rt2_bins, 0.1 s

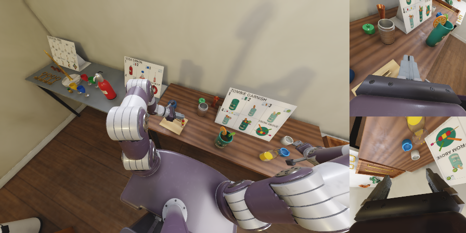R 415 -528 253, 51 -42 -75, 63 77 -1, 93. L 433 147 157, 40 -74 -55, -86 -51 5, 3. Base. Camera 6 26 856, 49 21 -84, 38 -92 0

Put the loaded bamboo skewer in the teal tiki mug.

0 128 128 128 128 128 128 2 127 121 134 116 151 137 252 128 128 128
